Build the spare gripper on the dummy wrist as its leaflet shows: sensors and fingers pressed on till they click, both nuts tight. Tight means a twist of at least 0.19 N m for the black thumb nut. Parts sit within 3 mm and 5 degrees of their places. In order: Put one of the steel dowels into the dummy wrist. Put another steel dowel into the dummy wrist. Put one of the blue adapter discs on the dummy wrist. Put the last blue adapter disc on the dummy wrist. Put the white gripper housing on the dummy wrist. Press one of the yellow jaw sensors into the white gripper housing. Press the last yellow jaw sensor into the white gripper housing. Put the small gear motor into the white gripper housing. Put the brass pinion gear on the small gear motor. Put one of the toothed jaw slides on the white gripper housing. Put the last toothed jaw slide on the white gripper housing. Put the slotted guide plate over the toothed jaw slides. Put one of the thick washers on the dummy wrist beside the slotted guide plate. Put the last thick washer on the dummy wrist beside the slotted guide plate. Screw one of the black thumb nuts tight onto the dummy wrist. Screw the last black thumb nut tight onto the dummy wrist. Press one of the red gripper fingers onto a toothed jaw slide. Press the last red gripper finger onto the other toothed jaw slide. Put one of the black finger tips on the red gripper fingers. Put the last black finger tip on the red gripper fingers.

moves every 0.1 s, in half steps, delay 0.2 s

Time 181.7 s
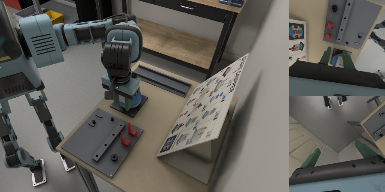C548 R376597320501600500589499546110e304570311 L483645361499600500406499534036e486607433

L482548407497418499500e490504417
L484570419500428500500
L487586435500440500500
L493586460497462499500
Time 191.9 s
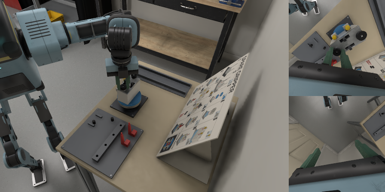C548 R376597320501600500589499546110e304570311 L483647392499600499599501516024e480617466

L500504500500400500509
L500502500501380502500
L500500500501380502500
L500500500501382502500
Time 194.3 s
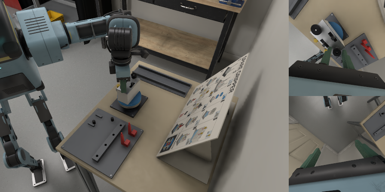C548 R376597320501600500589499546110e304570311 L483648392499600499535500406033e480617466

L500500500501388502500
L500500500501430502500
L500500500500474500500
hold
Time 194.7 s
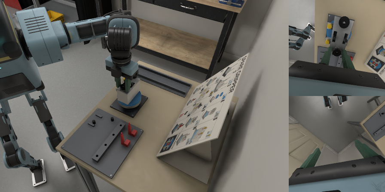C548 R376597320501600500589499546110e304570311 L483648392499600499592501462033e480617466

hold
L500500500500550500481
L500500500500598500500
L500500500500618500500
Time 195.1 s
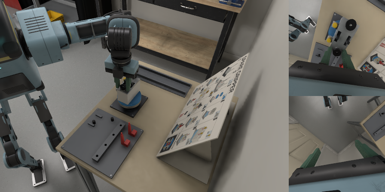C548 R376597320501600500589499546110e304570311 L483648392499600499593501463030e480617466

L500500500499620498500
L500500500497620499500
L500500500498620501500
L498500501497620499500
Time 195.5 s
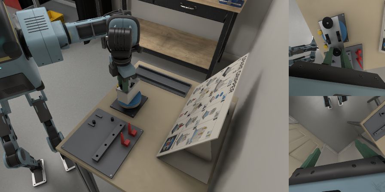C548 R376597320501600500589499546110e304570311 L483648392499600499532500405024e480617466

L498500501497620499500
L498500501499620498500
L498500501500620500500
L498500501498620501500
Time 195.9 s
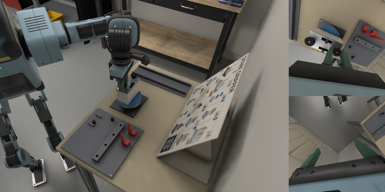C548 R376597320501600500589499546110e304570311 L483648392499600499447499415024e480617466

L498500501498620501500
L499500503500620500500
L501500502500620500500
L501500502500620500500
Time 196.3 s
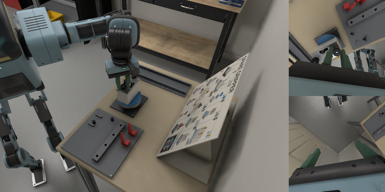C548 R376597320501600500589499546110e304570311 L483648392499600499401498488024e480617466

L501500502497620499500
L501500502497618499500
L501500502499618498500
L501500502499620498500
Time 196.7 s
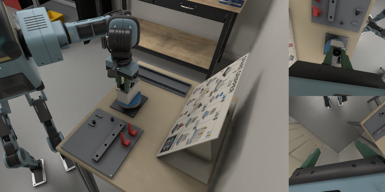C548 R376597320501600500589499546110e304570311 L483648392498600499428499569024e480617466

L501500502499620498500
L501500502499620498500
L500502500499620498500
L500502500500620500500
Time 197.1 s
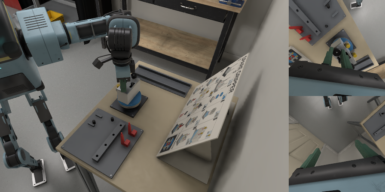C548 R376597320501600500589499546110e304570311 L483648392499600499508501600024e480617466

L500502500500620500500
L500502500498620501500
L500502500498612501500
L500502500499570498500
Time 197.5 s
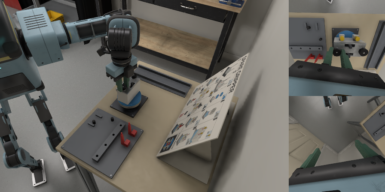C548 R376597320501600500589499546110e304570311 L483648392499600500582501557024e480616466

L500500500500526500500
hold
hold
L500500500500450500510
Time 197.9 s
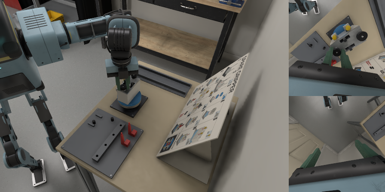C548 R376597320501600500589499546110e304570311 L483648392499600500598501518024e480616466

L500500500500402500508
L500500500501382502500
L500500500501380502500
L500500500500380500500
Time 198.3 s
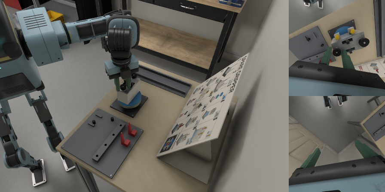C548 R376597320501600500589499546110e304570311 L483648392499600500581501559032e480617466

L500500500500380500500
L500500500501380502500
L500500500501380502500
L500500500501382502500
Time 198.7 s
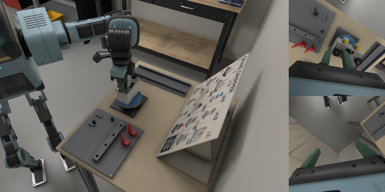C548 R376597320501600500589499546110e304570311 L483648392499600499504501600032e480617466

L500500500501382502500
L500500500503380501500
L500500500502380499500
L500500500500380500500
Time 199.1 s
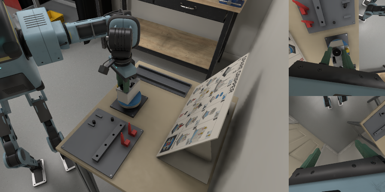C548 R376597320501600500589499546110e304570311 L483648393498600499426499567032e480617466

L500500500500380500500
L500500500501380502500
L500500500501382502500
L500500500501380502500
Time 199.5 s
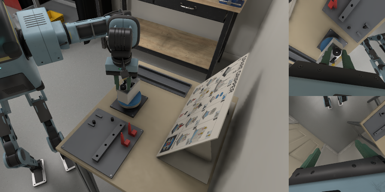C548 R376597320501600500589499546110e304570311 L483648393499600499401498484032e480617467

L500500500502380499500
L500500500502380499500
L500500500501380502500
L500500500501382502500
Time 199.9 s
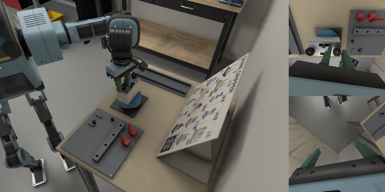C548 R376597320501600500589499546110e304570311 L483648393499600499449499414032e480617467

L500500500503382501500
L500500500503380501500
L500500500500380500500
L500500500500380500500
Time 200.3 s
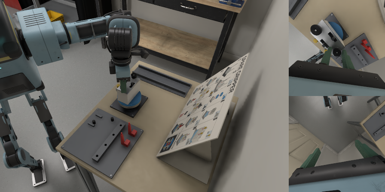C548 R376597320501600500589499546110e304570311 L483648393499600499534500406032e480617466

L500500500501388502500
L500500500501430502500
L500500500500474500500
hold
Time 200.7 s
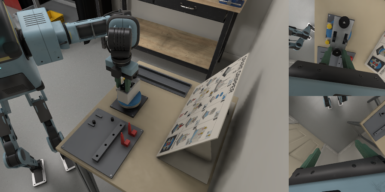C548 R376597320501600500589499546110e304570311 L483648393499600499592501462032e480617467

hold
L500500500500550500482
L500500500500598500500
L500500500500618500500
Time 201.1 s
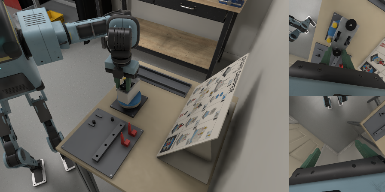C548 R376597320501600500589499546110e304570311 L483648393499600499593501463031e480617467

L500500500499620498500
L500500500499620498500
L498500501497620499500
L498500501497620499500
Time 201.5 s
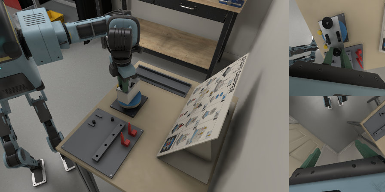C548 R376597320501600500589499546110e304570311 L483648392499600499532500405023e480617466

L498500501497620499500
L498500501500620500500
L498500501500620500500
L498500501498620501500
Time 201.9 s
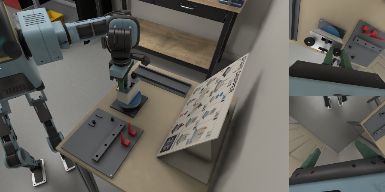C548 R376597320501600500589499546110e304570311 L483648392499600499447499415023e480617466

L499502503497620499500
L499502503497620499500
L499502503500620500500
L501502502500620500500
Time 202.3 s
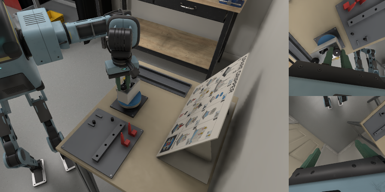C548 R376597320501600500589499546110e304570311 L483648392499600499401499488023e480617467

L501502502500620500500
L501502502499620498500
L501502502499620498500
L501502502499620498500
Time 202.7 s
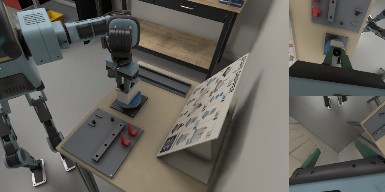C548 R376597320501600500589499546110e304570311 L483648392498600499428499569023e480617467

L501502502499618498500
L501502502499620498500
L501502502499620498500
L500502500499620498500
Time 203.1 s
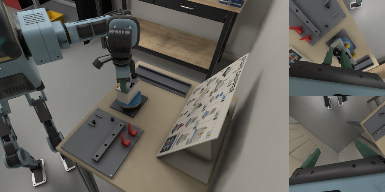C548 R376597320501600500589499546110e304570311 L483648393498600500508501600023e480616467

L500502500500620500500
L500502500500620500500
L500502500498610501500
L500502500498570501500
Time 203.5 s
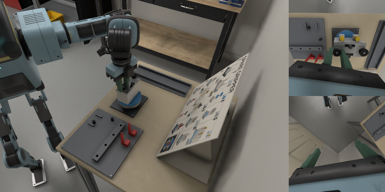C548 R376597320501600500589499546110e304570311 L483648393499600500583501556023e480616467

L500500500500526500500
hold
L500500500500500500500
L500500500500492500510
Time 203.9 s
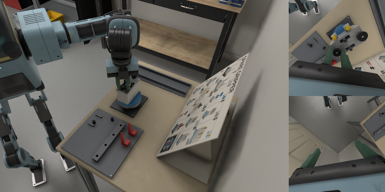C548 R376597320501600500589499546110e304570311 L483648393499600500598501518023e480616467

L500500500500452500509
L500502500500406500500
L500500500501384502500
L500500500501380502500
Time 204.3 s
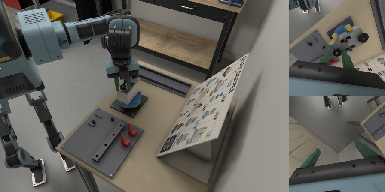C548 R376597320501600500589499546110e304570311 L483648393499600499591501541032e480617467

L500500500500380500500
L500500500502380499500
L500500500501380502500
L500500500501380502500
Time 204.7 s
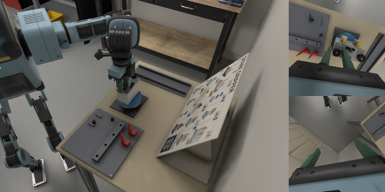C548 R376597320501600500589499546110e304570311 L483649393499600499526501596032e480616467

L500500500501382502500
L500500500500382500500
L500500500500380500500
L500500500501380502500
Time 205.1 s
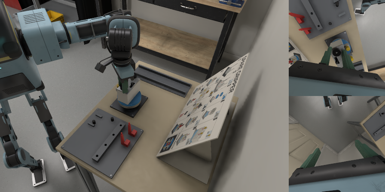C548 R376597320501600500589499546110e304570311 L483648393498600499442500582032e480617467

L500500500501380502500
L500500500503380501500
L500500500503380501500
L500500500500380500500
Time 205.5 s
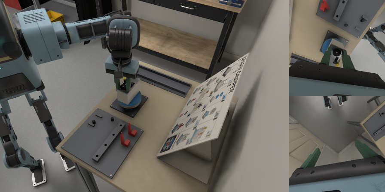C548 R376597320501600500589499546110e304570311 L483648393498600499400498507032e480617467

L500500500500380500500
L500500500501382502500
L500500500503382501500
L500500500503380501500
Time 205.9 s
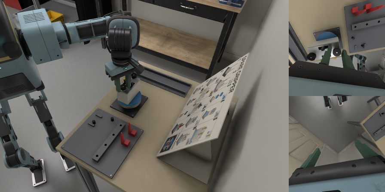C548 R376597320501600500589499546110e304570311 L483648393498600499432498427032e480618467

L500500500500380500500
L500500500500380500500
L500500500501380502500
L500500500503380501500
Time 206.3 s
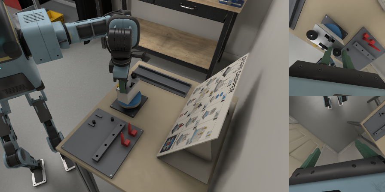C548 R376597320501600500589499546110e304570311 L483648393499600499513499401032e480618467

L500500500503380501500
L500500500500388500500
L500500500500430500500
hold
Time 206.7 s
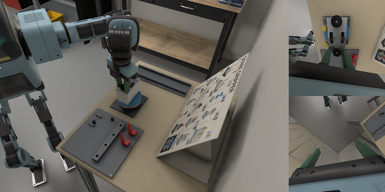C548 R376597320501600500589499546110e304570311 L483648393499600499585501447032e480617467

L500500500500496500500
hold
hold
L500500500500550500481
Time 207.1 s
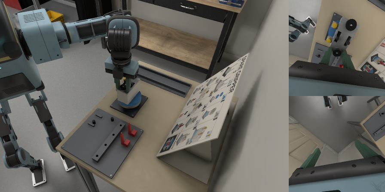C548 R376597320501600500589499546110e304570311 L483649393499600499594501466032e480617467

L500500500500598500500
L500500500500618500500
L500500500500620500500
L500500500499620498500
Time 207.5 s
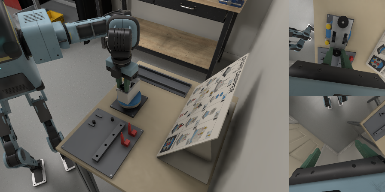C548 R376597320501600500589499546110e304570311 L483649393499600499569500428024e480617467

L500500500497620499500
L498500501498620501500
L498500501498620501500
L498500501497620499500
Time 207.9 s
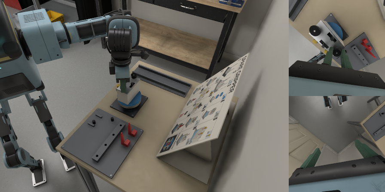C548 R376597320501600500589499546110e304570311 L484649393499600499488499401024e480617467

L498500501497620499500
L498500501500620500500
L498500501500620500500
L499500503500620500500
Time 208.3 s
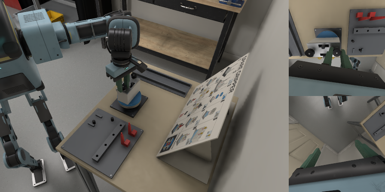C548 R376597320501600500589499546110e304570311 L483649392499600499415498447024e480617467

L499500503500620500500
L501500502500620500500
L501500502497620499500
L501500502497620499500
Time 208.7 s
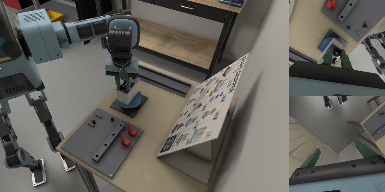C548 R376597320501600500589499546110e304570311 L483649392498600500405498532024e480616467

L501500502499620498500
L501500502499618498500
L501500502499620498500
L501500502499620498500
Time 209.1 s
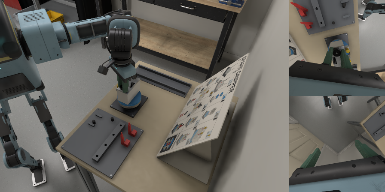C548 R376597320501600500589499546110e304570311 L483649393498600499465500594024e480617467

L500500500499620498500
L500500500500620500500
L500500500500620500500
L500500500498618501500
